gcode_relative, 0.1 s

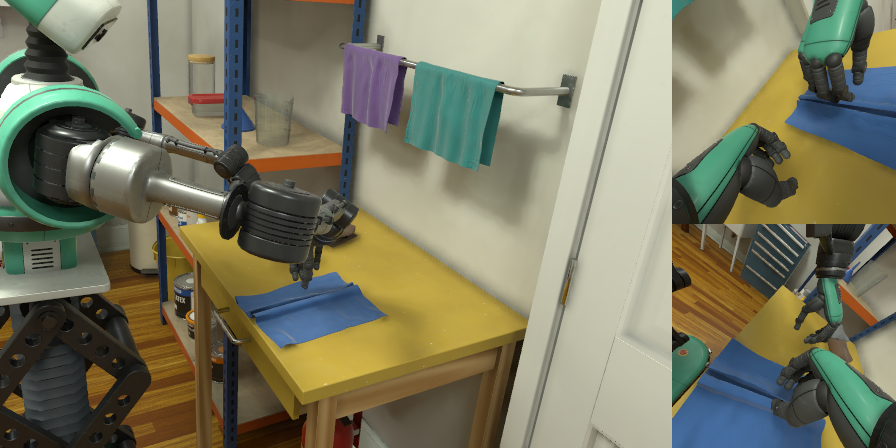R 452 -77 931, -1 0 -100, 5 100 0, 20, tips 15 29 125, 21 64 125, 4 64 125, -13 65 122, -28 67 109. L 467 91 931, 1 0 -100, -92 40 -1, 28, tips 15 -26 124, 21 -69 125, 4 -69 125, -12 -69 122, -28 -71 109. Base. Camera -59 -1067 1515, 47 80 -38, 87 -48 7

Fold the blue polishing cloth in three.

T1 G91 G1 X5.8 Y1.1 Z0.2 A0.0 B0.2 C-0.4 S19.5
T2 G91 G1 X-4.6 Y-1.5 Z-0.1 A-0.2 B-0.2 C3.4 S28.0
